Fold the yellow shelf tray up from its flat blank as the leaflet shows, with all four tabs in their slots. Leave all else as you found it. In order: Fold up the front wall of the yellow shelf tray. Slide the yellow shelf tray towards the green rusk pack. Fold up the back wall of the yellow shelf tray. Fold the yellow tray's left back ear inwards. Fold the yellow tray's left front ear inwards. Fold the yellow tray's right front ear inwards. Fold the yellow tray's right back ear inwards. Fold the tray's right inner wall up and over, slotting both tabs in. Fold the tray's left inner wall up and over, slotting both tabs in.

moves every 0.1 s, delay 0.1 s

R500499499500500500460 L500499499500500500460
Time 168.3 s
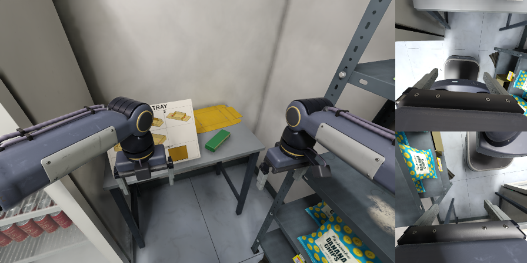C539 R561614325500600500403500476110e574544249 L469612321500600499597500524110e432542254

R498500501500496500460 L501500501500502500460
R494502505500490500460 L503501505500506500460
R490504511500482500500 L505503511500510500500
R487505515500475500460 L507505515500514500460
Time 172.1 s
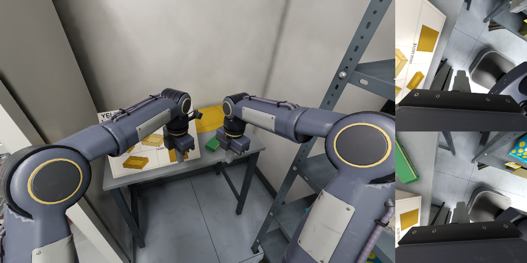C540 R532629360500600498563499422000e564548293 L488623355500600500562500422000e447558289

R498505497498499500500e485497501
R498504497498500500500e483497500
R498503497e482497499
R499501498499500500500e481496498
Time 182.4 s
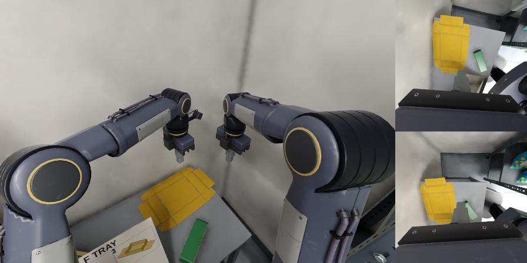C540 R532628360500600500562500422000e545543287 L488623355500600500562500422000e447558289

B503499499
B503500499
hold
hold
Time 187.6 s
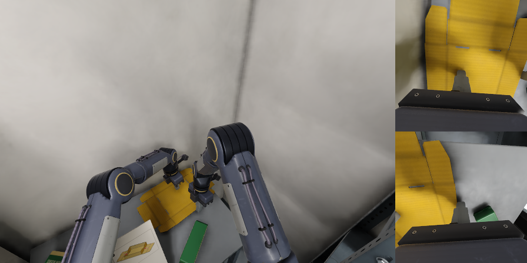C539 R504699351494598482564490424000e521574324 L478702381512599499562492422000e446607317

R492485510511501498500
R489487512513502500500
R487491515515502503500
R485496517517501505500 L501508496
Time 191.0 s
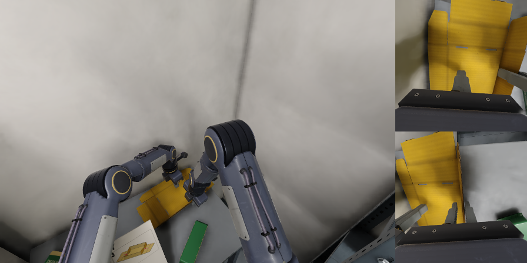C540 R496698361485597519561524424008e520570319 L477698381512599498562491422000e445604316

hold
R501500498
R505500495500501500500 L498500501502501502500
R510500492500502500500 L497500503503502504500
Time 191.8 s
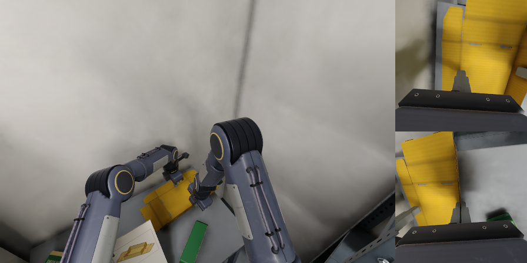C540 R504698355485597520557525422001e526567319 L476698383505600504559500419000e448603316

R519500485500503500500 L496499504504503505500
R513500489500502500524 L496499504504503505500
R506500494 L496500504504503505500
R502497497 L497500504504503505500
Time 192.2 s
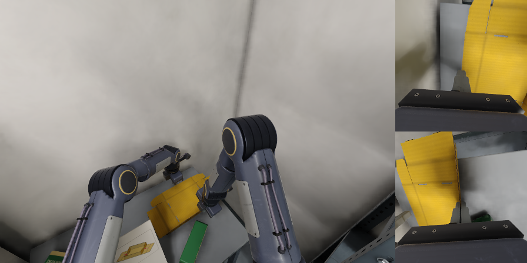C540 R511698350486597521554525420001e530565319 L474698385498600509555509417000e450602316

R502480496 L497500504504503505500
R501464494 L496499504504502505500
R486467500503500502500
R468482508506500504500 L499499500501501501500
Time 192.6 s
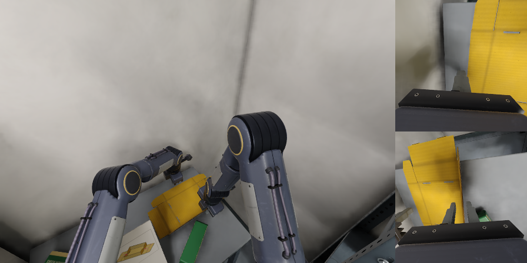C540 R511688349486597521554525420025e531557310 L473698387492599515551517416000e453601316

R458496513507500504500 L499500500
R460508512506501504500
R475521508
R491530503502500501500 L500500499
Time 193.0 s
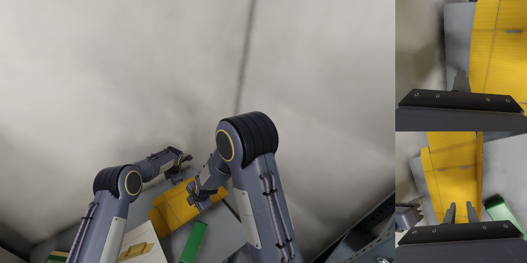C540 R496688354480594529552535422025e522562312 L473698388492599515550517415000e453601316

R499529500 L500504499
R500522499 L500509499
R500517499 L500510499
R500514499 L500509499
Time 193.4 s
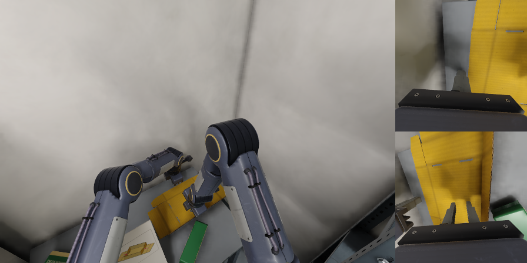C540 R495700354480593530552536422025e520570320 L473701387492599515550517415000e453603316

R500509499
R500509499
hold
hold
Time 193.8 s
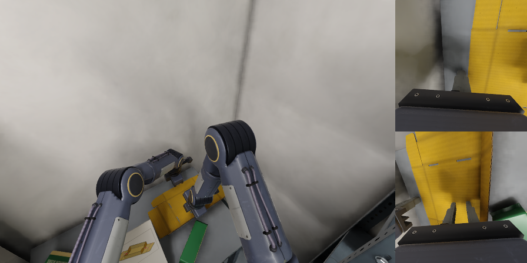C539 R495700355480593530552536422024e520570321 L473702388492598515550517415000e453604317

L500502497
L500501494
L502501492
L503501491
L503501493
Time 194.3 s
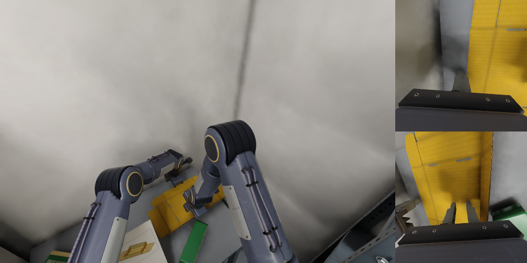C539 R495700355480593530552536422024e520570320 L473702387492598516550518415000e453602316

hold
L502499496502501496500
L502498496504502491500
L502497497506502488500
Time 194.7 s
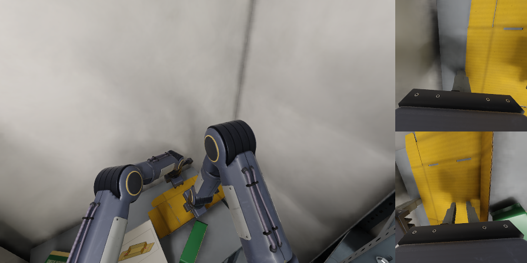C539 R495700354480593530552536422024e520570320 L473702386495598519550519415000e450599316

L502496497505501489500
L502495496503497493500
L502494496500493497500
L503491495497494500500
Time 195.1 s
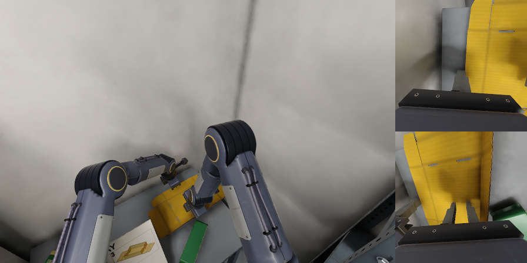C539 R495700354480593530552536422024e520570320 L473700386507596525554518418000e445595314

L504488493494497501500
L506487490490499501500
L508487488487501501500
L510489485487502501500
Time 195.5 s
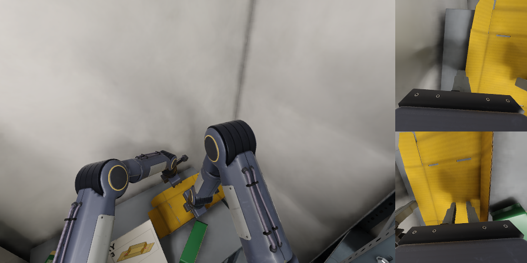C539 R495700354480593530552536422024e520570320 L474696384504598517557512419000e447595314

L512492482487502501500
L514498480487501499500
L515504478485501496500
L514508479485501493500
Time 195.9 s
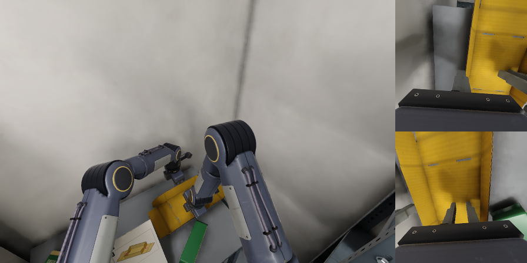C539 R495700355480593530552536422024e520570320 L479693378503600499556498417000e449598316

L513510480485500491500
L511513483486500491500
L508514487488500492500
L504512492492500495500
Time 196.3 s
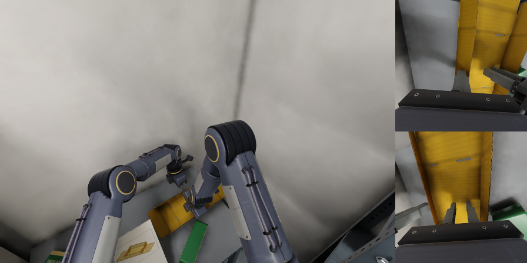C539 R495700355480593530552536422024e520570320 L483697371514597479554475419000e448608318

L501509497497500498500
L497500503505500504500
L492492510512500509500
L484491522516500511500
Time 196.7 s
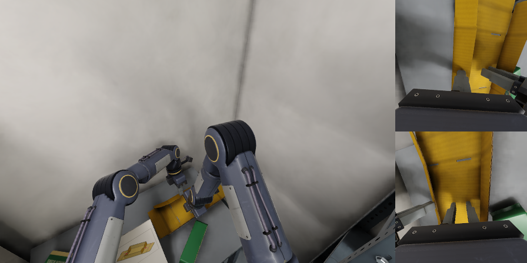C539 R495700355480593530552536422024e520570321 L483697372514597480554476420000e448606318

L479493531516500510500
L484497523510500507500
hold
hold
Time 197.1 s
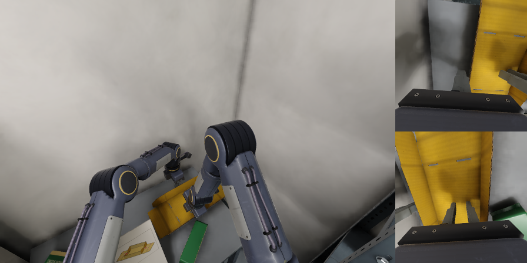C539 R495700355480593530552536422024e520570320 L476695381502600497556496417000e450603317

hold
hold
hold
L501500500
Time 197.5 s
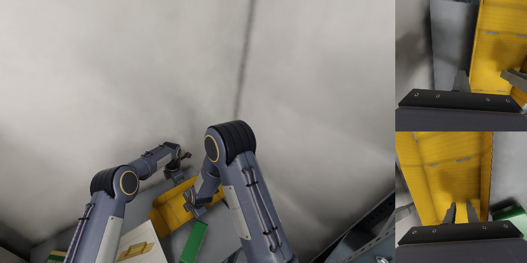C539 R495700355480593530552536422024e520570320 L476695381502600497556497417000e450603317

hold
hold
L500500500
hold
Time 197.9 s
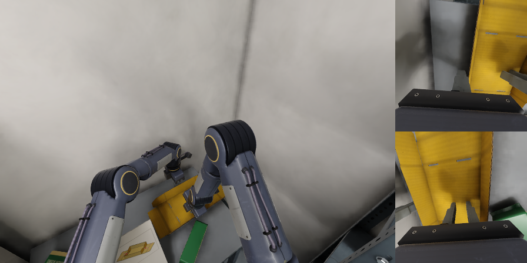C539 R495700355480593530552536422024e520570320 L477695381502600497556497417000e450603317

R500507499 L497500498
R500497499 L487500492502500500500
R501489501499500500516 L475501485503500500500
R506490509494500498500 L469501480503500500500
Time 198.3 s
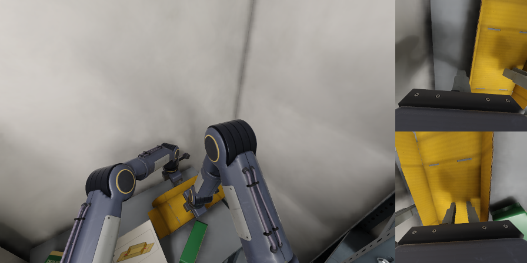C540 R495699354481594529552535422025e521569318 L472696378502600499556498417000e446598315

R513497518488499496500e504503505 L466501479503500500500
R517504524484499495500 L467501480504500500500
R517506524483499495500 L469502481504500500500e474483489
R517505523484499494500 L475501484503500500500
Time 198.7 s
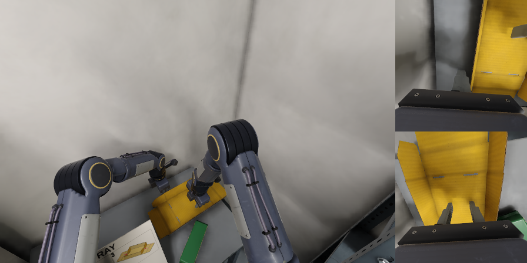C540 R501699363486599509555515418040e522572322 L458696370502600505556503417000e435588310

R517506522485499495500 L483500486503500500500
R511509514490500497500 L498497480502500499500
R505513504 L514495473500500498500
R500509498 L527493475500500498500
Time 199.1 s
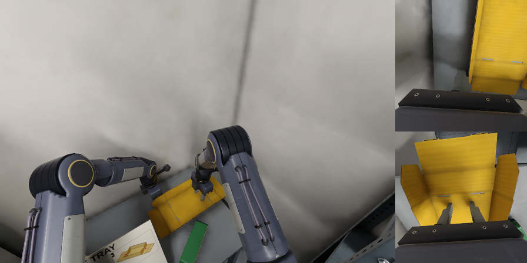C540 R506702370491599494555500417040e522580328 L457695362504600508556504417000e432582307

L533495485500500497500
R500509498500500500500 L537497500499500497500
L535501513499500497500
L527507524500501497500
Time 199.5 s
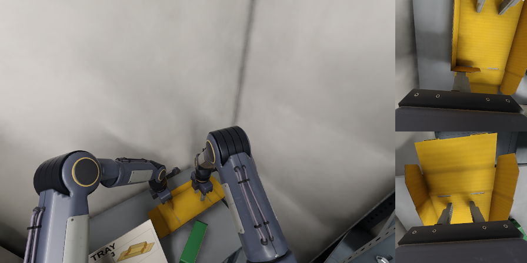C539 R505702370492599494555500417040e521580328 L470694361507600507556502417000e438582308

L516510524499501497500
L505501501494500498500
L499488473490500499500
L496481456488501500500
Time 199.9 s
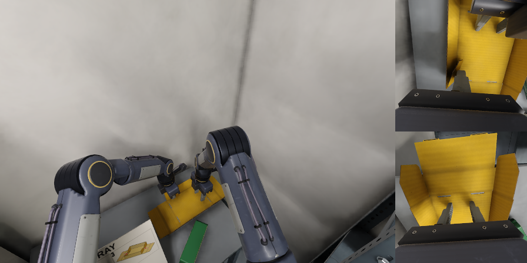C539 R505702370491599494555500417040e521580328 L474695362510599499555494417000e438586310

L496483451486501501500
L498486452486501501500
L502488452486501501500
L509493453486500500500
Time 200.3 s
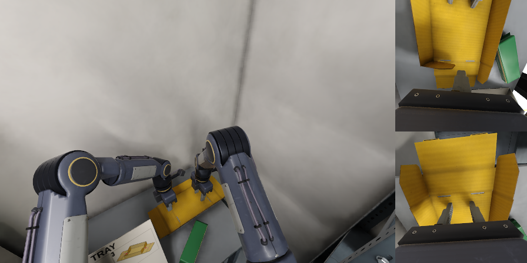C539 R505702370492599494555500417040e521580328 L473688342509598480554479419000e435579306

L517497456485500500500
L525501456485501501500
L529505458488501501500
L520518472496500499500
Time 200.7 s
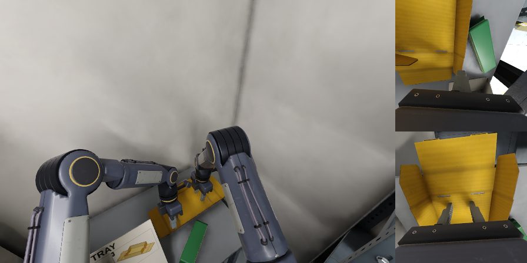C539 R505702370491599494555500417040e521580328 L482689324507592462554464424000e440579307

L507528490504500498500
L490519512509499498500
L481504528510499498500
L484493538510499498500
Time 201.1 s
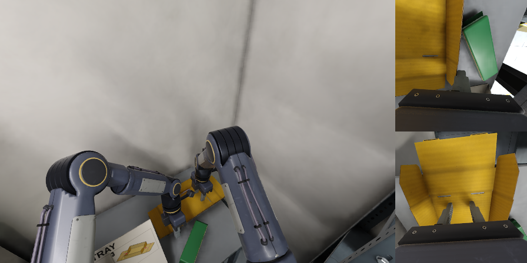C539 R505702370491599494555500417040e521580328 L481696326510595470554469422000e438581308

L496493540510499498500
L513496534510499498500
L526501526509499498500
L532507514509499498500
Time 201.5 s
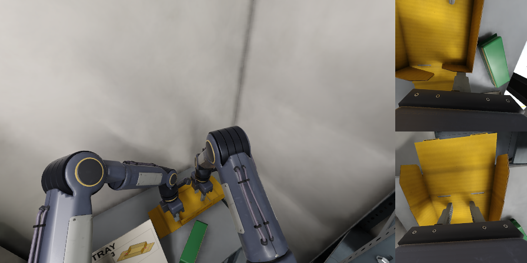C539 R506702370492599494555500417040e521580328 L484694341514598483554478419000e440582308

L532508505510499498500
L518492505513499502500
L504474509514499507510
L493473514511500506508
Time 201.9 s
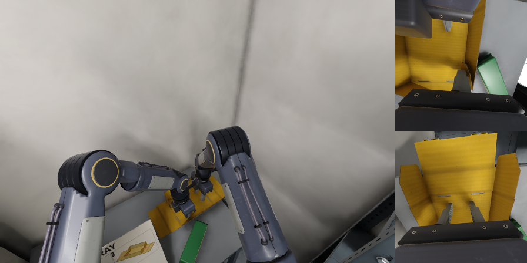C539 R505702370491599494555500417040e521580328 L492691344511599500555494417000e449576305

L487486516505500503540
L477497522502500501500
L473504524501500499500
L480519516501500499500
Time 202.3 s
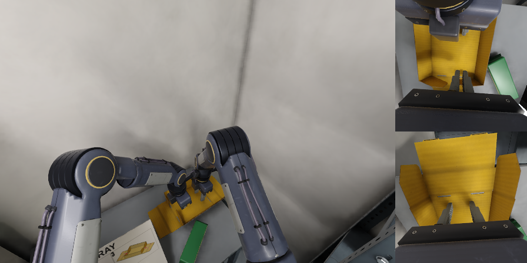C539 R505702370491599494555500417040e521580328 L484689353509599505555500417006e445576305

L493530506
L500524499
hold
hold
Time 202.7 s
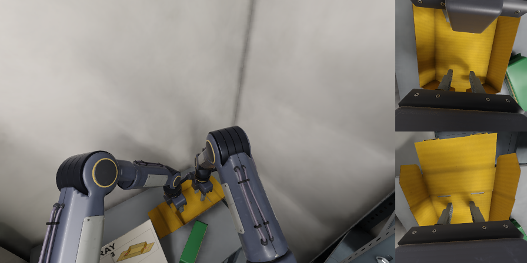C539 R505702370491599494555500417040e521580328 L482698354509599506555500417040e445581308

L500499500
hold
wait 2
R500498498 L501508501
R502486497500500500460 L502516502500499500500
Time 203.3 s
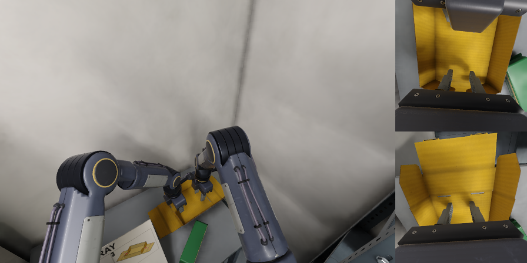C540 R506701370492599494555500417040e521580328 L482699354509599506555500417040e446582308

R511471494 L501517500
R521464489 L500513498
R529471487 L500512498
R532483487e519481490
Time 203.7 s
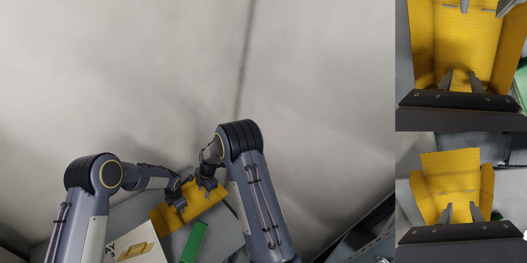C539 R513689367491599495555500417026e528569323 L482702355509599506556500417040e447585310

R534493486e520487494
R536499484e522491496
R539502483e525493497
R539506483e524496499
